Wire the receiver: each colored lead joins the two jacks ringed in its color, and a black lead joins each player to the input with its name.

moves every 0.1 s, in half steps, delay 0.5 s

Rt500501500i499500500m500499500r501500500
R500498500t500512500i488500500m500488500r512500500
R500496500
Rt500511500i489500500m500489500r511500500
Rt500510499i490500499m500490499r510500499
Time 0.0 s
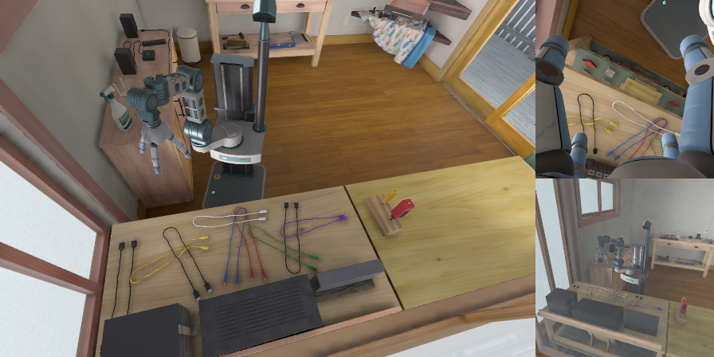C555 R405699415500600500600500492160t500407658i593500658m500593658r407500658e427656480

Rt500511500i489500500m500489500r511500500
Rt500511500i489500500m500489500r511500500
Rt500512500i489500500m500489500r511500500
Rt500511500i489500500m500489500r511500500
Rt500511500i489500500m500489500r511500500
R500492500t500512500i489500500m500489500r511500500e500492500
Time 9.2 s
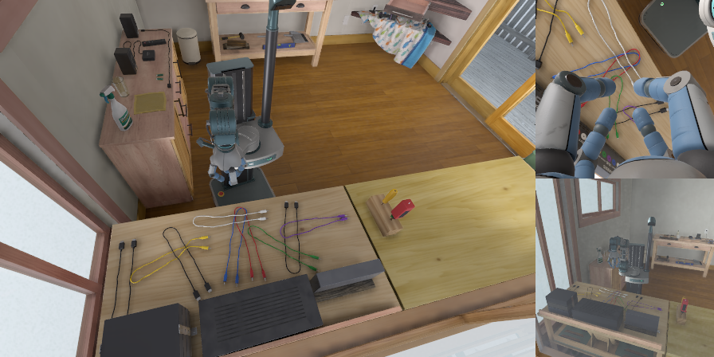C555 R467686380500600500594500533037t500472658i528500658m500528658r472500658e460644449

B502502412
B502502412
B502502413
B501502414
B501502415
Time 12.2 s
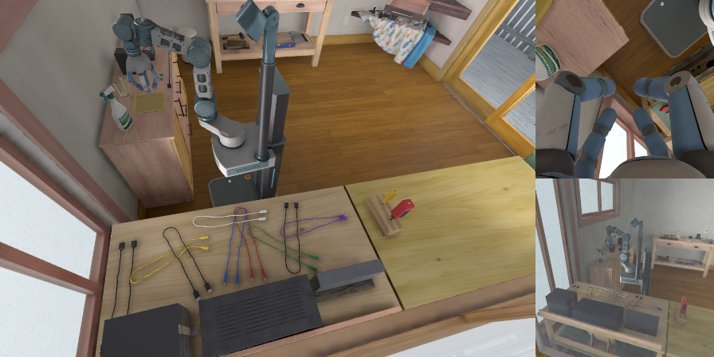C555 R366686507500600500531500405037t500472658i528500658m500528658r472500658e435644512

B501504493
hold
hold
hold
B500500500
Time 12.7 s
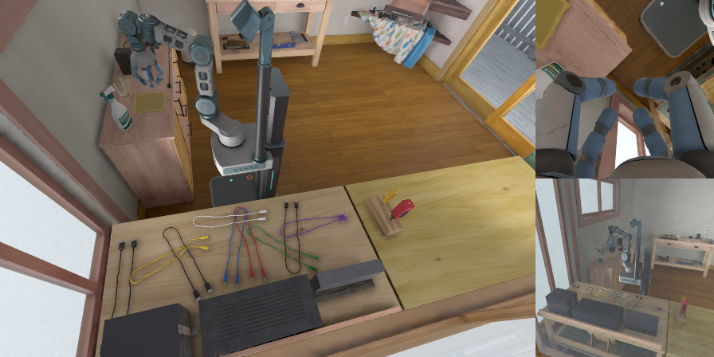C555 R368686517500600500523500403037t500472658i528500658m500528658r472500658e436644516

R498500499
R496504492
R489510482501504498500
R483516469500506497500
R479520459501506496500
R476526446501508496500
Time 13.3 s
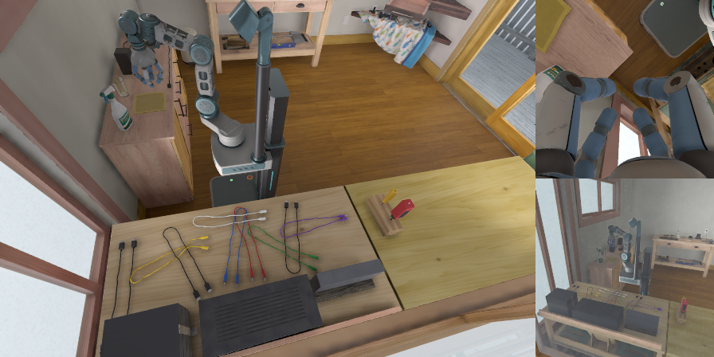C555 R368686518500600500522500402037t500472658i528500658m500528658r472500658e436644516

R471532433502510494500
R471540420502510494500
R473544407504512495500
R478550393504514495500
R485556378505516494500
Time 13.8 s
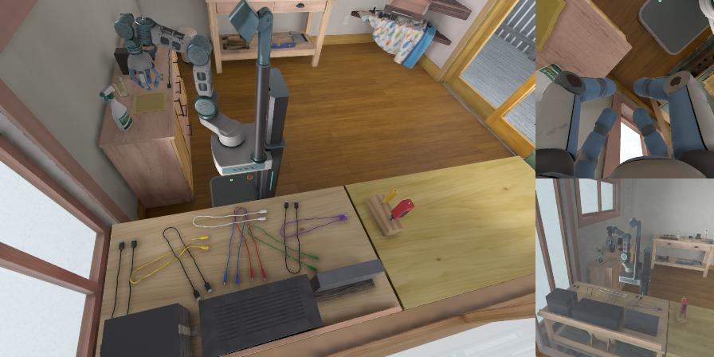C555 R364690511502600501518500402037t500472658i528500658m500528658r472500658e431643514

R493564367506518492500
R506568356508520493500e452506431
R522574349508520493500e458508420
R542578343509520492500e461508412
R560582342510522493500e467510405
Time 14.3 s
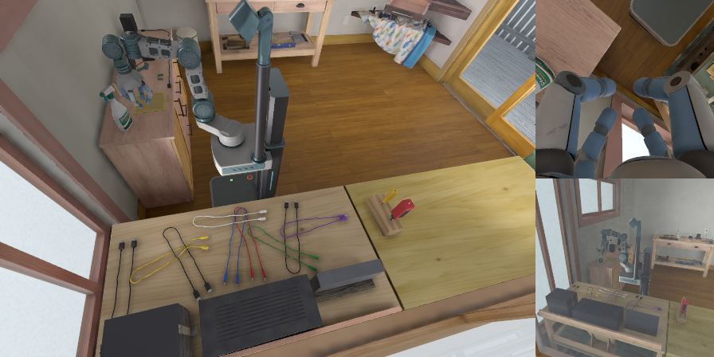C555 R358699490507600503508502400037t500472658i528500658m500528658r472500658e422644507

R580584342513524493500e475514398
R602584346515526494500e485516391
R618584351514528495500e498518388
R632582359513532500500e510518384
R639578364512538504500e522520386
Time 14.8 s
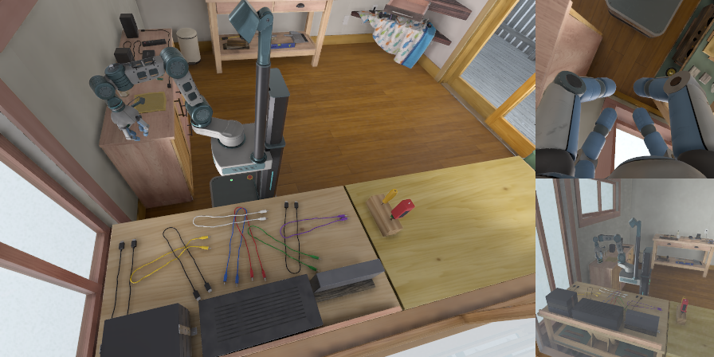C555 R363720449516598510490511401037t500472658i528500658m500528658r472500658e408646484

R642574367508546506500
R639570364500554510500
R634562358492562514500
R627552353486570515500
R621540348477574513500
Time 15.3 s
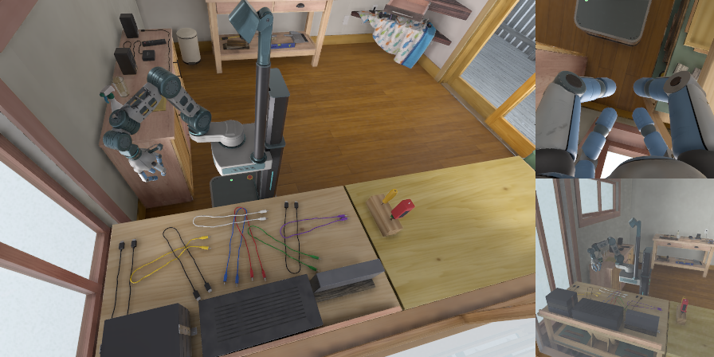C555 R392741410523596518466525410037t500472658i528500658m500528658r472500658e408651454

R616530347470574510500e582506432
R617518353466574505500e588502441
R619508364464570498500e589502450
R619500377463564492500
R620492393464558488500
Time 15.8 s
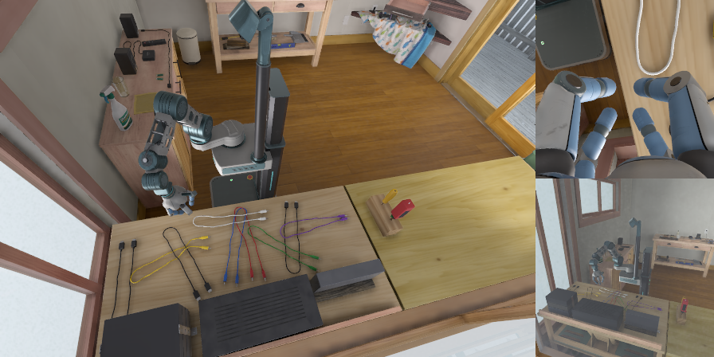C555 R427758374519598505422518440037t500472658i528500658m500528658r472500658e424656428

R620486405465552483500
R619480417466546479500e583502477
R613476431467540477500e582500482
R606474443470536477500e574502489
R597474456474530475500e563504493
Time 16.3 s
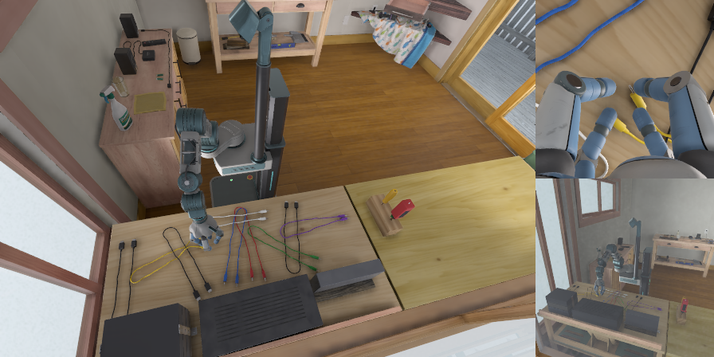C555 R455762341511596473401508488037t500472658i528500658m500528658r472500658e442657416

R588474464477524475500e556502495
R577476471480518477500
R566478480482514481500
R551482486487510485500
R539486492491508488500
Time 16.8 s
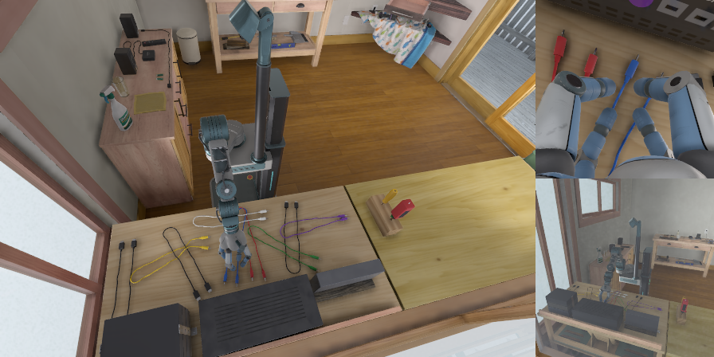C555 R487757319511581442408530525037t500472658i528500658m500528658r472500658e466659410

R526490495493504492500
R513494500495502496500
hold
R500500500
hold
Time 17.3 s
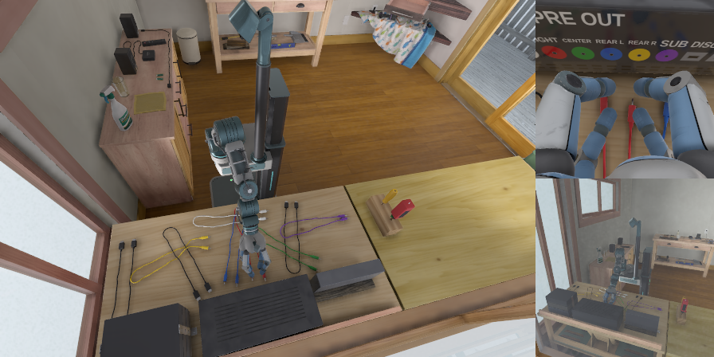C555 R505751312515569429419550531037t500472658i528500658m500528658r472500658e475660409

hold
R504510501503500500500
R509524502504498501500
R513536503507498500500
R513540503509498502500
R513542503
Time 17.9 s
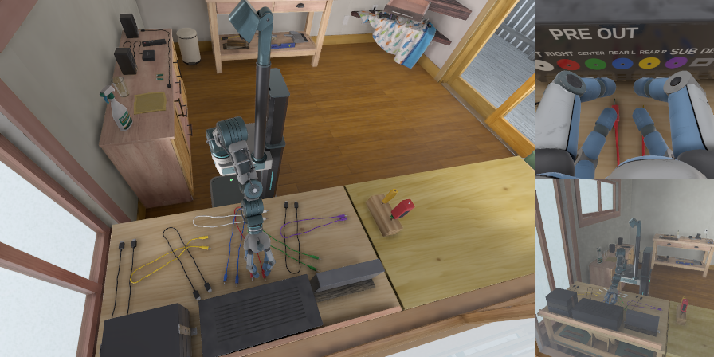C555 R508751312516567427421552531037t500472658i528500658m500528658r472500658e477660410

R510544503504498501500
R506538502
R500528500502500501500
R499514502
hold
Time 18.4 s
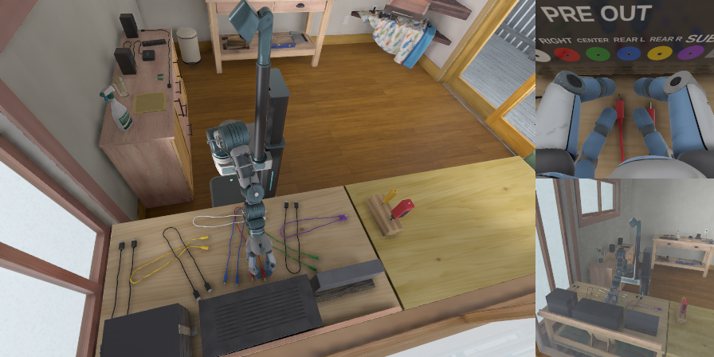C555 R511758312516571431420550533037t500472658i528500658m500528658r472500658e480664406

Rm500503501r497500501
R499508502
Rm500504501r496500501
Rt500511500i489500500m500492501r508500501
R499504502t500504498i494500498m500497499r503500499
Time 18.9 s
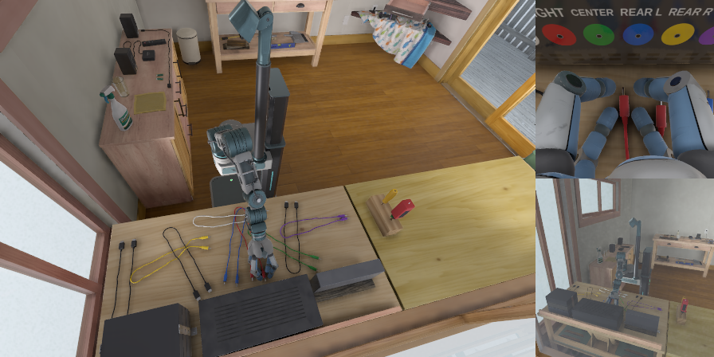C555 R512765313516572432419549533035t500472658i528500658m500526657r474500657e481667403

Rt500506498i492500497m500494498r506500498
R500502500t500505498i492500497m500493498r507500498
R500502500
R500502500m500495499r505500499
R500502500
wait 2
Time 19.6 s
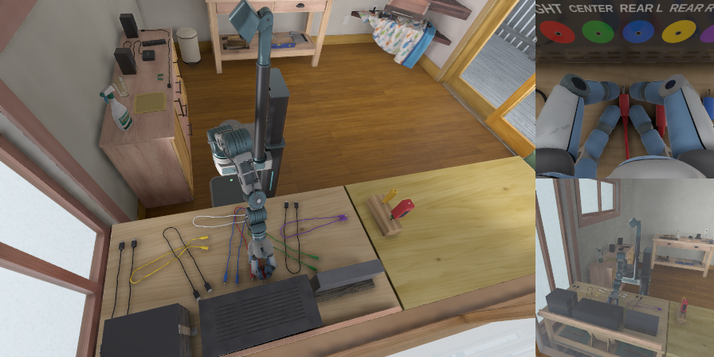C555 R512765313516572433419549533024t500478656i521500656m500521656r479500656e481667403

hold
R499478502
R499456502
R500444500t500501500m500495498r505500498
R500450500
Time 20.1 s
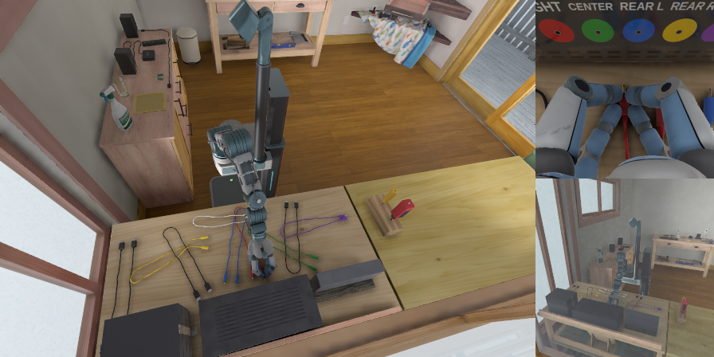C555 R512766313516572432419549533016t500483656i514500655m500518656r482500656e481667403

R498470499
R498488499
hold
hold
hold
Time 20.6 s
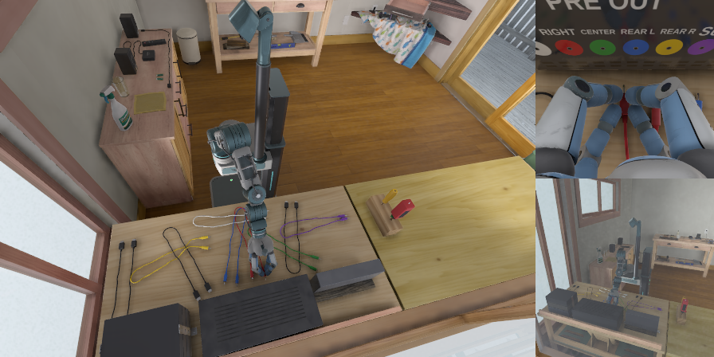C555 R512756313516572433419549533015t500484656i514500655m500518656r481500656e479662407

hold
hold
hold
R510478503500502500500
R526458505
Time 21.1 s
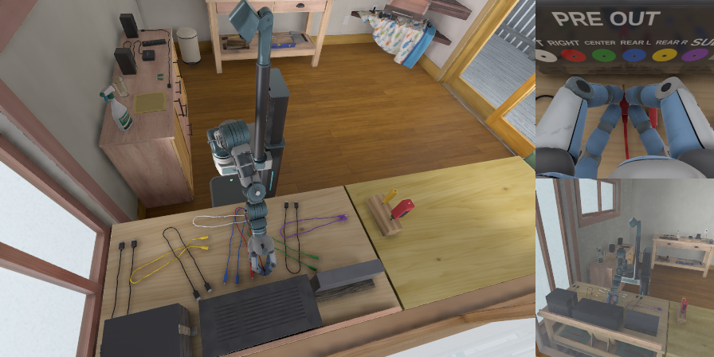C555 R511755313516572433419549533015t500484656i514500655m500518656r481500656e479662408

R553456510500504500500
R570474513500508500500
R568498509
R551514509500506500500
R525514504
hold
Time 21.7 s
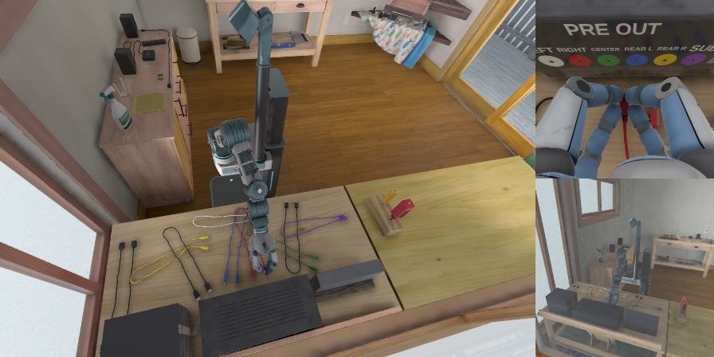C555 R515749313515572432420549534015t500484656i514500655m500518656r481500656e482660410

hold
hold
hold
hold
hold
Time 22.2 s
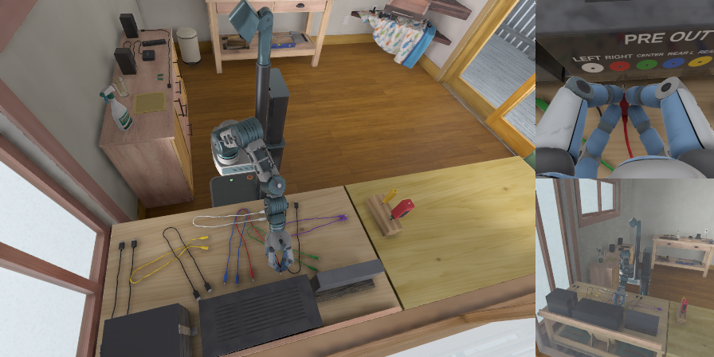C555 R528750315512572432422549538015t500484656i514500655m500518656r481500656e491662411

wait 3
R504498488500498500500
R507498475
R509500469500498500500
R508500473
R504498485
hold
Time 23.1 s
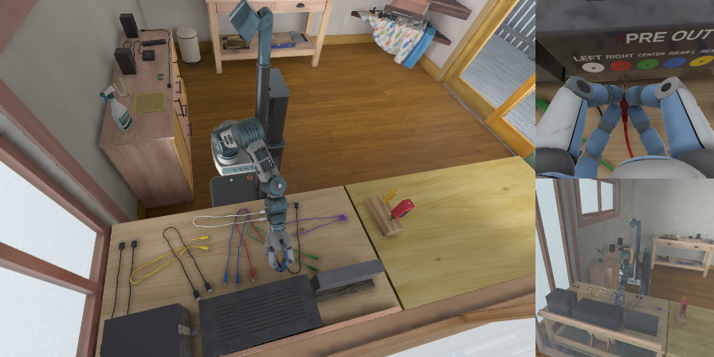C555 R528750315512572432421549538015t500484656i514500655m500518656r481500656e491662410

hold
R500500500
hold
hold
hold
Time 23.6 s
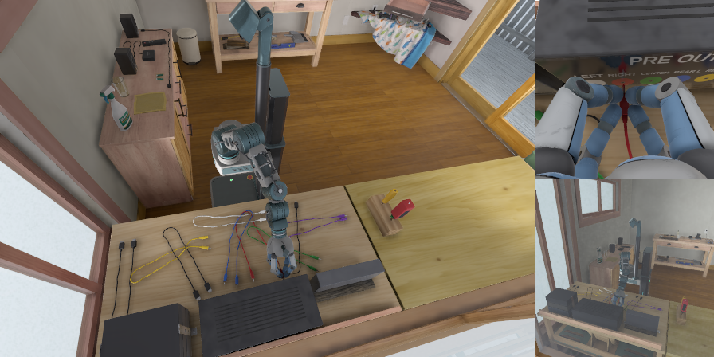C555 R529750309513572432421549537015t500484656i514500655m500518656r481500656e492665407

hold
R501498498
R502498497
R504500495
R502500494
R502500494
R501500496
R501500496
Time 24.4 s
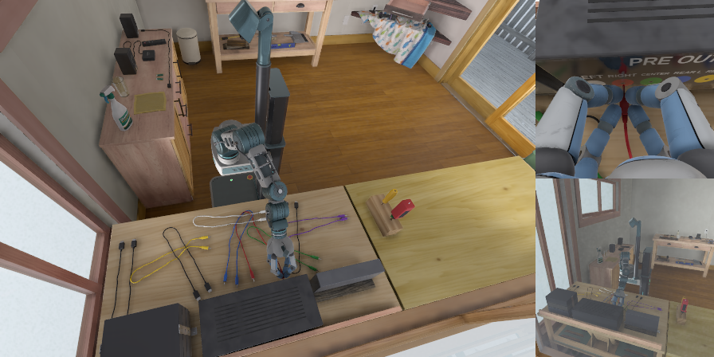C555 R529749309513572432421549537015t500484656i514500655m500518656r481500656e492665407

hold
hold
R500498500
hold
hold
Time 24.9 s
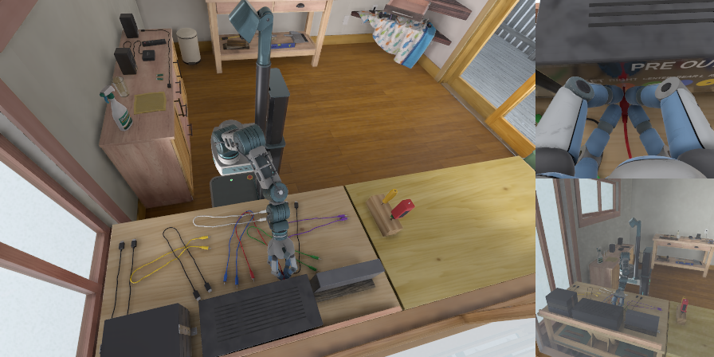C555 R530750308513572432421549537015t500484656i514500655m500518656r481500656e492666406

hold
hold
hold
hold
hold
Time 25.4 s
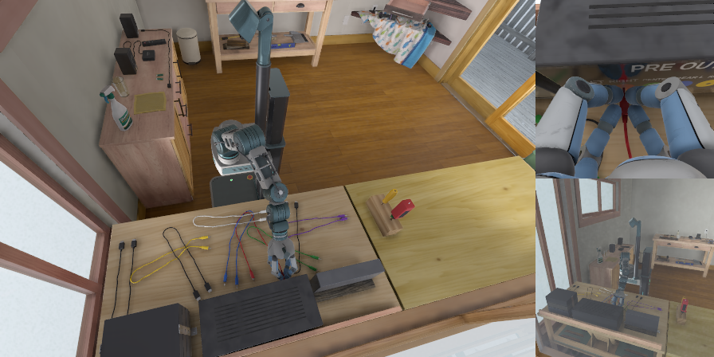C555 R530749308513572432421549537015t500484656i514500655m500518656r481500656e492666406

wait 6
R500500497
R501500496t500505497i491500496m500487494r513500494
R502500491t500513493i480500488m500476486r525500486
R503500490t500518488i473500481m500468478r533500478
R501500488t500513492i480500486m500471481r529500481
R503500487t500506496i490500493m500479488r521500488
R501502486t500500501i499500499m500488494r512500494
R501502486t500494503i508500503m500497499r503500499
R500500487t500493503i509500504m500499500r501500500
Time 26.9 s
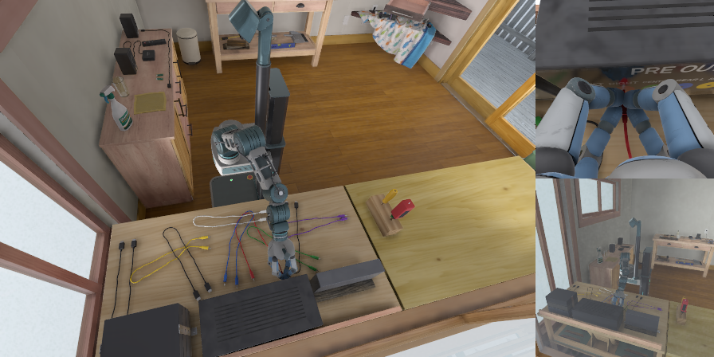C555 R530750307513572432421549537007t500489653i507500651m500516655r484500656e493667406

R501500486t500496501i502500501m500493497r508500497
Rt500505496i487500492m500479488r521500488
Rt500513491i475500482m500467478r533500478
Rt500514492i476500483r532500478
hold
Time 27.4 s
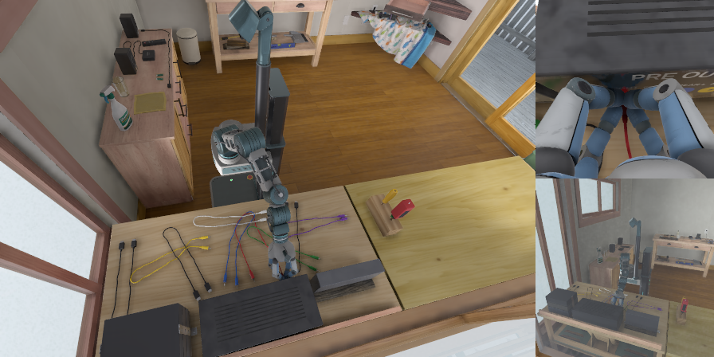C555 R530750305513573433421549537010t500488653i510500652m500517656r483500656e493668405

hold
Ri479500485
hold
Rt500513493
Rt500510494i482500488m500473482r527500482
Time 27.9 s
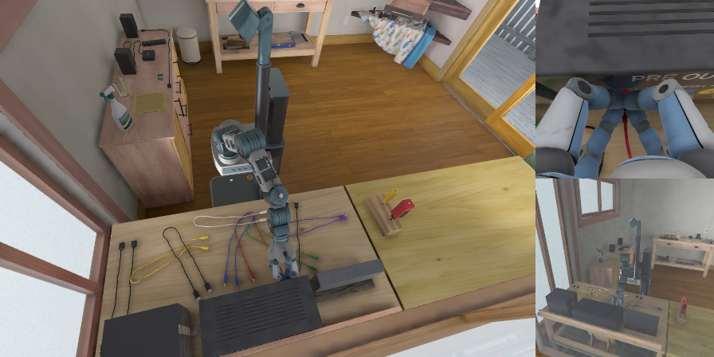C555 R531750304513572432421549537005t500490652i508500651m500515655r485500655e493668404

Rt500504498i490500494m500480489r520500489
Rt500498501i498500499m500489495r511500495
Rt500492503i507500503m500497499r503500499
Rt500492504i509500504m500499500r501500500
Rt500494503i506500503m500497499r503500499
Rt500497502i498500499m500492496r509500496
R498502499t500494502i502500500m500496497r504500497
R500502500t500489504i510500503m500504500r496500500
R500502503t500485504i514500504m500510501r491500501
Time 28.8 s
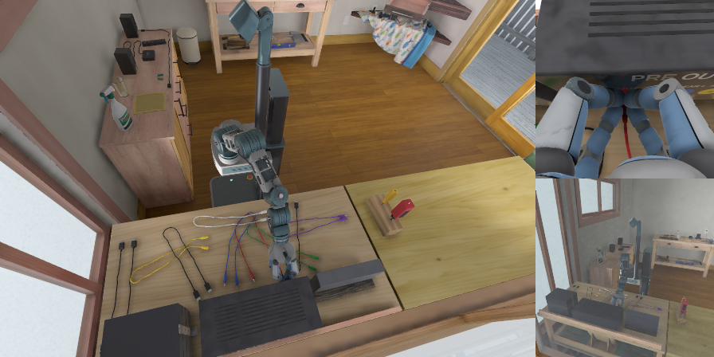C555 R531750304513572432421549537010t500487653i513500654m500517656r483500656e493668404

R500500507502498501500t500484505i515500505m500510502r490500502
R495498526502494501500t500484505i515500505m500510502r490500502
R493490542498492499500t500487504i512500503m500505501r495500501
R490478556494496498500t500493502i505500501m500501500r499500500
R488466556488498499500t500502500i499500500
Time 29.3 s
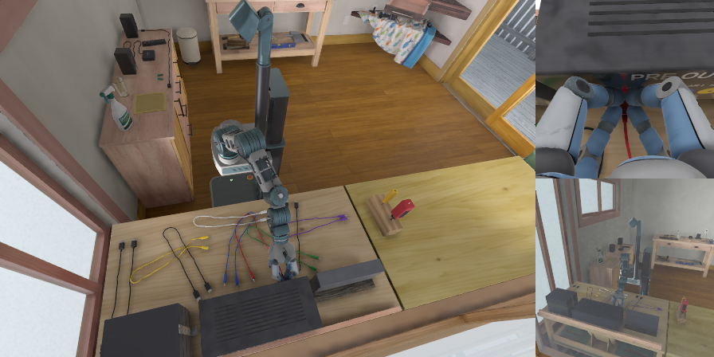C555 R531750304513572432421549537012t500486653i515500654m500518656r482500656e493668404

R488464552487500497500t500505499i496500499
R488466542487500497500t500505499r501500500
R493478525
hold
R498502499500500500500
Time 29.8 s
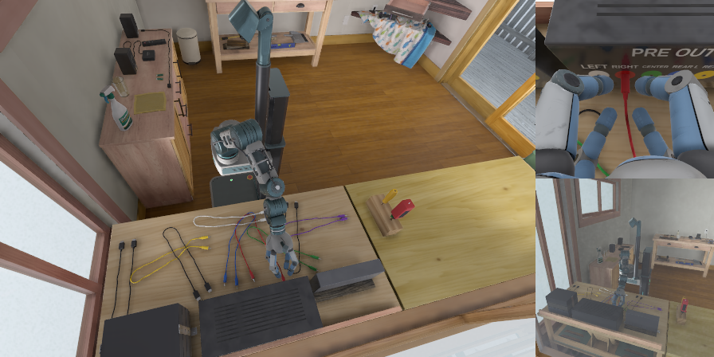C555 R529745315517569429420551531040t500468659i530500658m500527658r472500658e488660412

hold
R499500502
Rt500499500i501500500m500501500r499500500
R508502503500494500500
R519506505500486500500
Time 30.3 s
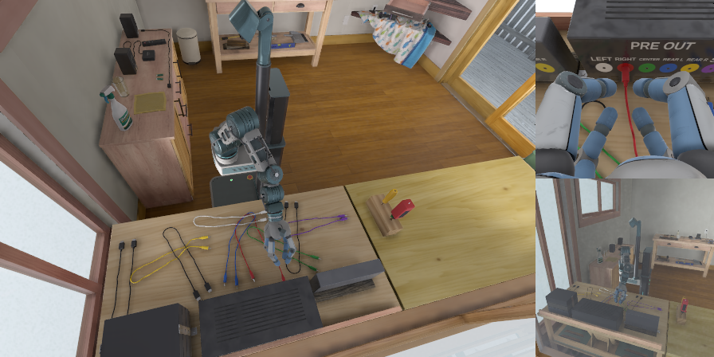C555 R527741320518564425421554528035t500473658i527500658m500527658r473500658e486656418

R532510507502476501500
R541512509502470501500
R544512511501466498500
R546510512501464498500
R546508512500464500500
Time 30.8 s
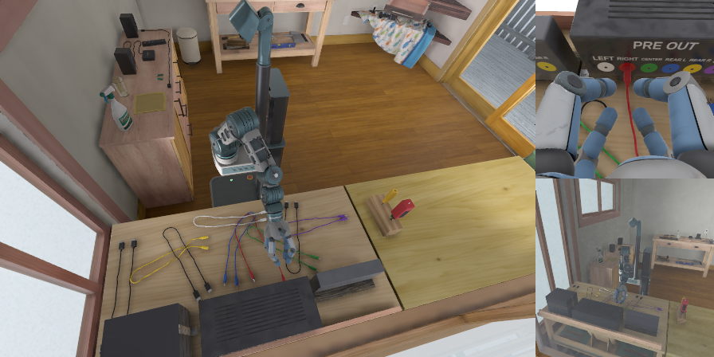C555 R529741321521564426419554524036t500472658i528500658m500528658r472500658e485656417

R546506512502464501500
R546506512503464500500
R546504510501464498500
R546508510500464500500
R546510510502464501500
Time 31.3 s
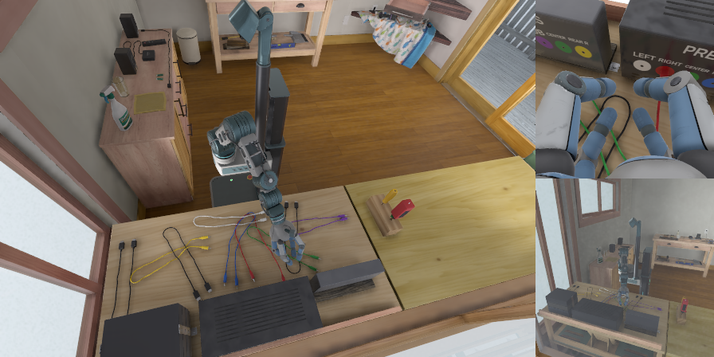C555 R540744324539565435416553503037t500472658i528500658m500528658r472500658e483658415

R547512511503464500500
R547514511501464498500
R546522512500464500500
R544528511500464500500
R541530509500468500500
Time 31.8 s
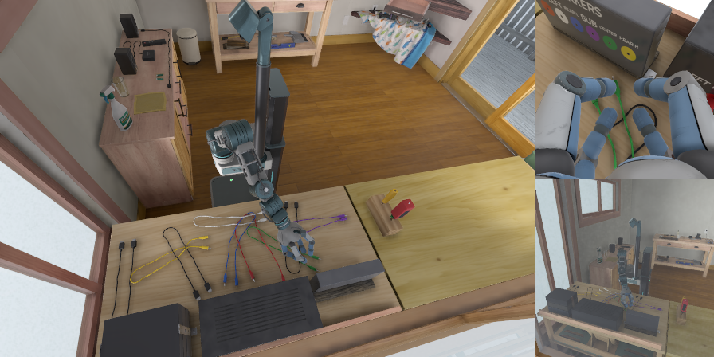C555 R554746327558566453419552474037t500472658i528500658m500528658r472500658e482664407

R532526507500476500500
R521516506500484500500
hold
hold
R500500500
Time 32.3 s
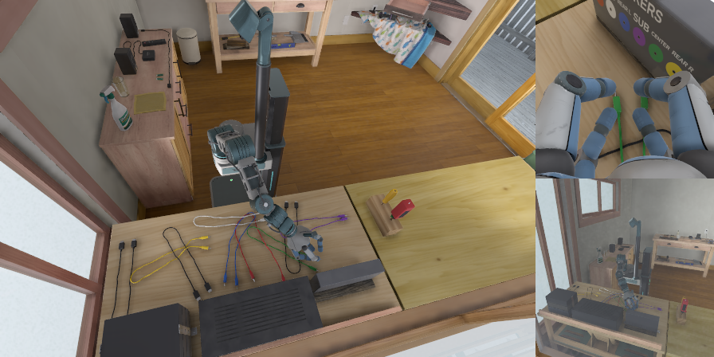C555 R565752330569567472429552453037t500472658i528500658m500528658r472500658e484672400

hold
R500502500
R499510502502498504500
R499522502504496508500
R499534502503496510500
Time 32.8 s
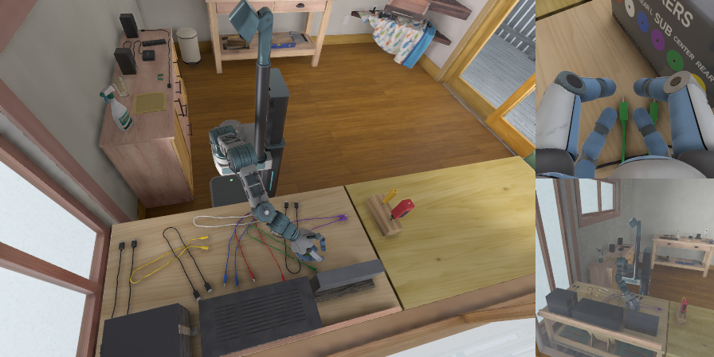C555 R568755331571567478434552446037t500472658i528500658m500528658r472500658e486679396

R499538502501498508500
R499534502
R500524500t500508500i492500500m500493500r508500500
R500516500t500502499i497500499m500497499r503500499
R499508502t500505498i492500497m500492497r508500497
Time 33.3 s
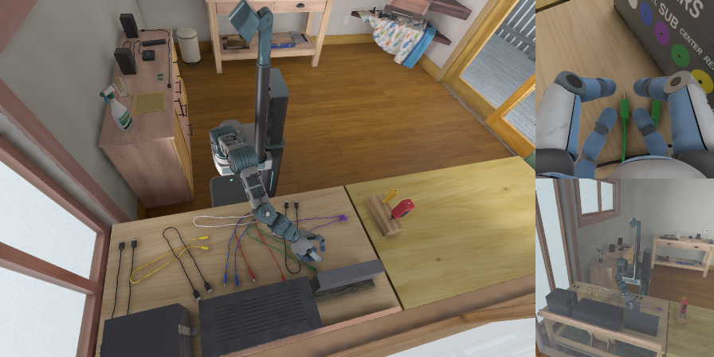C555 R568759331568570481433550445037t500472658i528500658m500528658r472500658e488681394

R500506500t500506500i495500500m500495500r506500500
R500504500t500504501i497500501m500497501r504500501
R500502500t500503501i498500502m500502502r499500502
R500504500i501500500m500501500r500500499
Rt500503498i496500497m500496498r505500497
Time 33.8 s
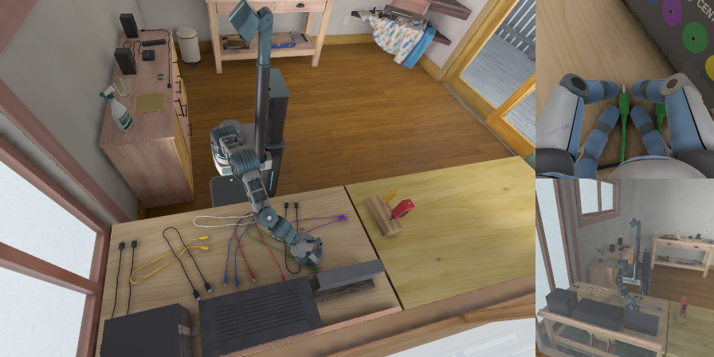C555 R568765331567572481432549445028t500476657i523500657m500523657r477500657e489684393

Rt500504498i494500497m500494498r507500497
Rt500504498
R500502503
hold
hold
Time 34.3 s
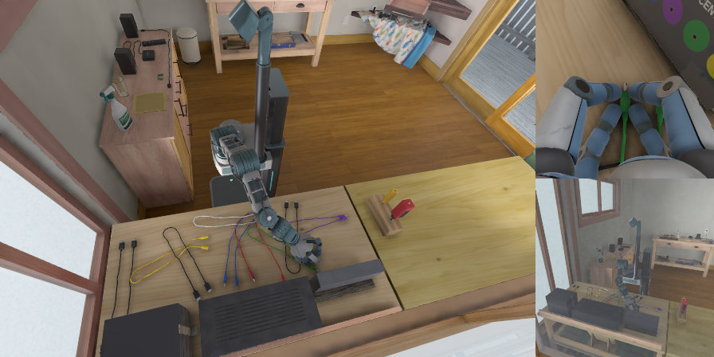C555 R568765331567572481432549445019t500481657i520500657m500520656r481500657e489684393

R502498501
R502480501
R502456501
R500444500
R499450502
R500470500
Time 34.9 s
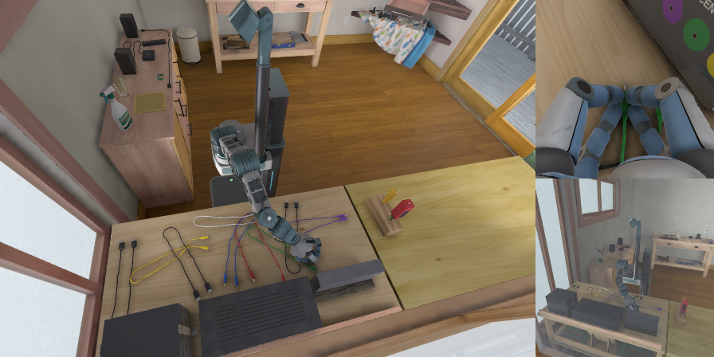C555 R568766331567572481432549445014t500485655i514500655m500519656r482500657e489684393

R500488500
hold
hold
R486476499500508500500
R468450499500518497500
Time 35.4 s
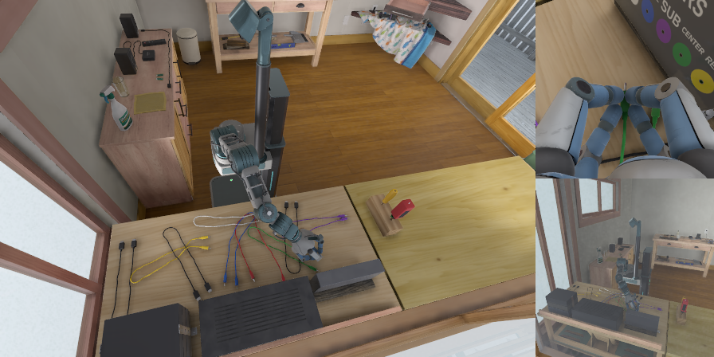C555 R568755331567572481432549445015t500485655i514500655m500519657r482500657e488679395

R452428496498526496500
R444426495498532496500
R442436491500536497500
R441452488498536499500
R442468484500536500500
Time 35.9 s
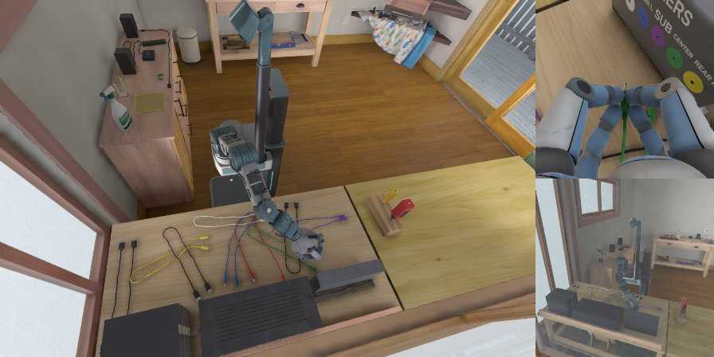C555 R565750331566571477429550449015t500485655i514500655m500519657r482500657e486674398

R446480482500536500500
R443490479500536500500
R443498479498536499500
R444504478499538502500
R445510476499538502500
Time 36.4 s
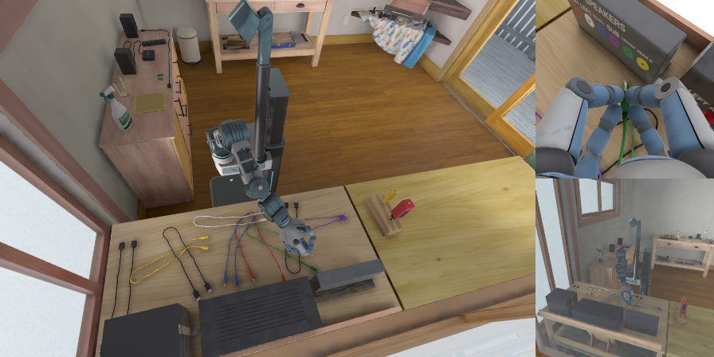C555 R550735328558569457419551472015t500485655i514500655m500519657r482500657e477660410

R448518473500536500500
R446530469502536501500
R447546467503536502500
R453556466502536501500
R459554468502530501500
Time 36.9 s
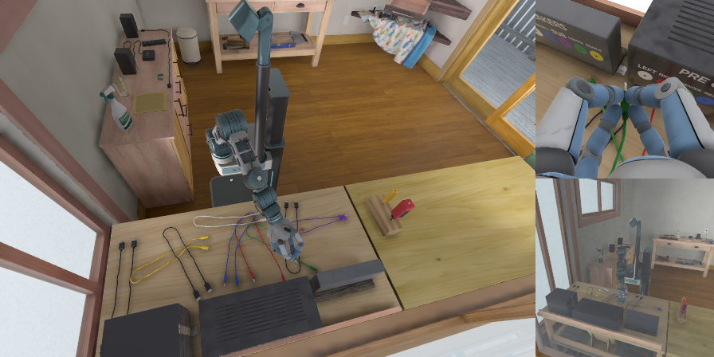C555 R537735322543569442414551497015t500485655i514500655m500519657r482500657e476656415

R468542476502522501500
R483524487500514503500
hold
hold
hold
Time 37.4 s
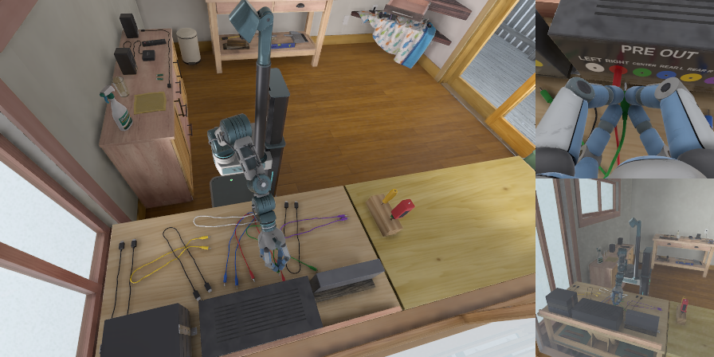C555 R521747313521570432418551527015t500485655i514500655m500519657r482500657e481660410

hold
hold
hold
R502498501
hold
hold
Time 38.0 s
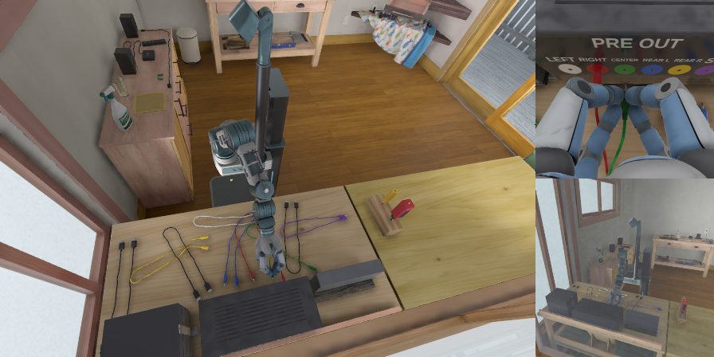C555 R519750311516571431419550532015t500485655i514500655m500519657r482500657e483662408

hold
R500500493
R502502484
R503502480
R503500482
R501498488498500499500
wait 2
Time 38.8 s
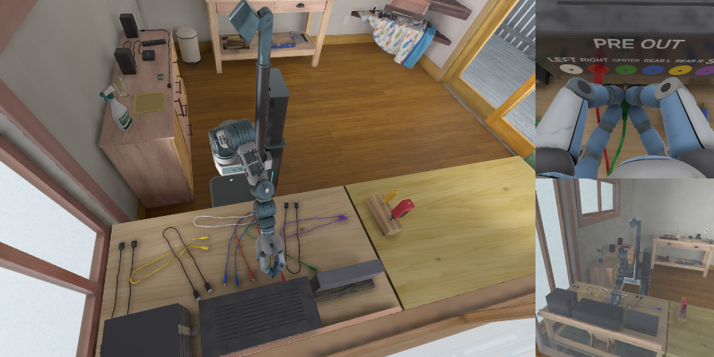C555 R519750310516570431419550532015t500485655i514500655m500519657r482500657e484662408

hold
R500498500
R501496498
R502496494
R502498494
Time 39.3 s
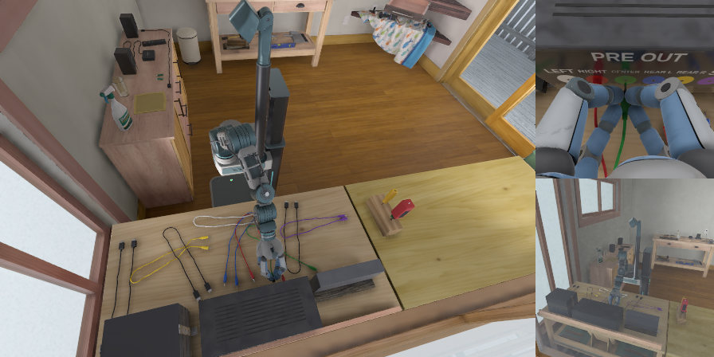C555 R520750307516570431420550532015t500485655i514500655m500519657r482500657e484664406

R502502494
R501500496
hold
R501498498
hold
hold
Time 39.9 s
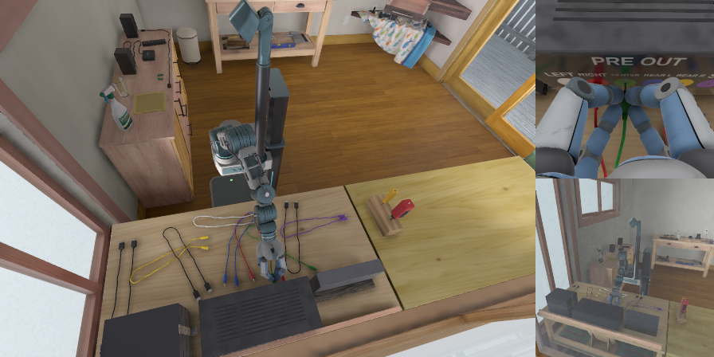C555 R520749306516570431420550532015t500485655i514500655m500519657r482500657e484664406

hold
R500500497t500505497i492500495m500487493r514500493
R501500496t500513492i481500488m500475485r525500485
R500500493t500518489i474500482m500467478r533500478
R501500488t500513493i481500487m500471482r529500481
